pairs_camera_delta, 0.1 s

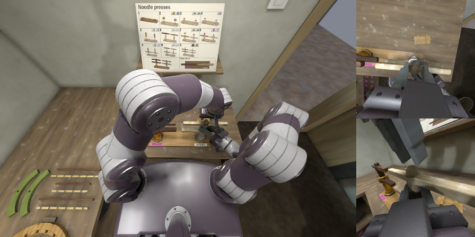R 147 45 684, -70 -57 42, 71 -59 39, 29. L 146 -5 623, 3 26 97, 100 6 -5, 36. Base. Head 0 57. Camera 759, 0 -54 -84

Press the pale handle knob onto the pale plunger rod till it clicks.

R: position x=+0 y=+0 z=+0 rotation rx=-0.1 ry=+0.1 rz=+0.0 grip=-10 | L: position x=+0 y=-1 z=-1 rotation rx=-0.2 ry=-0.1 rz=+0.0 grip=+10 | base forward=+0 left=+0 turn_left=+0.0 | head pan=-0.1 tilt=+0.0
